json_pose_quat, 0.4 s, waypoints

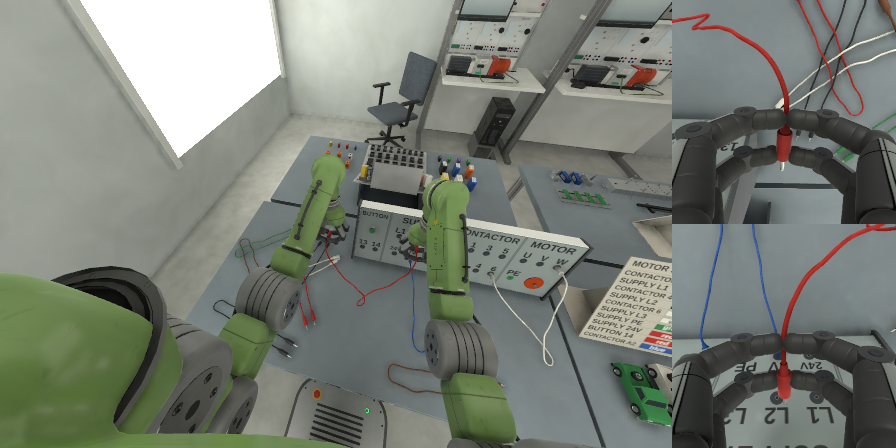R 531 -129 1055, 0 0 -100, 0 100 0, 0, tips 18 -7 129, 18 7 128, -18 11 131, -18 -12 131. L 515 147 1077, -6 1 -100, 0 100 1, 0, tips 18 9 130, 18 -6 129, -18 -12 131, -18 11 131. Base. Head 14 50. Camera 109 19 1661, 62 16 -77, 25 -97 0
{"right": {"position": [0.531, -0.129, 1.055], "rotation": [0.000, -0.001, 1.000, -0.002], "gripper": 0.000, "thumb": [0.018, -0.007, 0.129], "index": [0.018, 0.007, 0.128], "middle": [-0.018, 0.011, 0.131], "ring": [-0.018, -0.012, 0.131]}, "left": {"position": [0.515, 0.147, 1.077], "rotation": [0.031, 0.001, -1.000, -0.003], "gripper": 0.000, "thumb": [0.018, 0.009, 0.130], "index": [0.018, -0.006, 0.129], "middle": [-0.018, -0.012, 0.131], "ring": [-0.018, 0.011, 0.131]}, "base": [0.000, 0.000, 0.000], "head": [0.252, 0.875]}

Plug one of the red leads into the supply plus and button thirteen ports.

{"right": {"position": [0.521, -0.091, 0.975], "rotation": [-0.078, -0.001, 0.997, -0.002], "thumb": [0.018, -0.001, 0.125], "index": [0.018, -0.003, 0.123], "middle": [-0.018, -0.005, 0.122], "ring": [-0.018, 0.005, 0.121]}, "left": {"position": [0.508, 0.125, 1.055], "rotation": [0.069, 0.000, -0.998, 0.000], "thumb": [0.018, 0.001, 0.125], "index": [0.018, 0.005, 0.122], "middle": [-0.018, 0.006, 0.121], "ring": [-0.018, -0.006, 0.121]}}
